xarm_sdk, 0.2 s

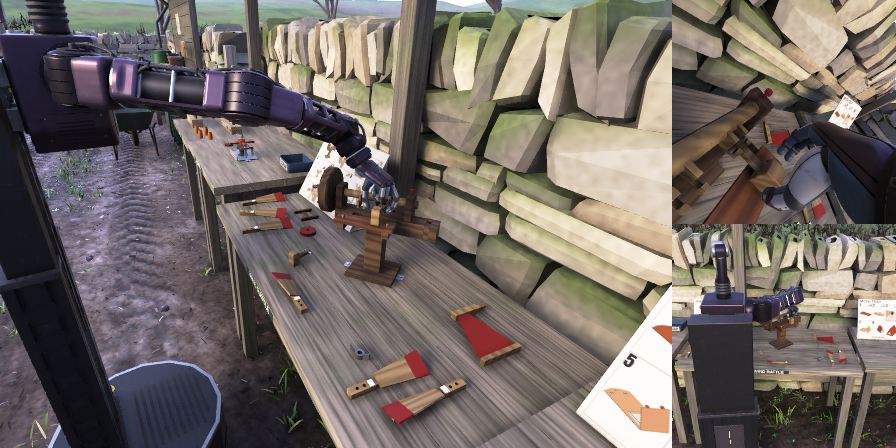R 617 -396 248, -4 -5 -100, 58 -82 2, 42, tips 13 12 104, 20 66 105, 5 66 106, -8 33 55, -18 33 50. Base. Camera 41 -1032 617, 52 73 -44, 82 -57 3
arm.set_servo_cartesian([617.4, -395.8, 248.4, 179.1, 3.7, 35.1])
arm.set_gripper_position(440)
arm.move_thumb(12.7, 11.9, 104.3)
arm.move_index(19.9, 66.0, 105.4)
arm.move_middle(5.2, 66.4, 105.6)
arm.move_ring(-8.0, 33.4, 55.4)
arm.move_little(-18.1, 33.1, 49.9)
base.move(0.0, 0.0, 0.0)

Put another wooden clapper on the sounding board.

arm.set_servo_cartesian([615.5, -394.6, 283.2, 179.2, 3.7, 35.1])
arm.set_gripper_position(441)
arm.move_thumb(12.6, 12.0, 104.3)
arm.move_index(20.8, 66.6, 105.2)
arm.move_ring(-8.0, 34.2, 54.8)
arm.move_little(-17.9, 33.1, 49.9)
base.move(0.1, -0.1, 0.0)
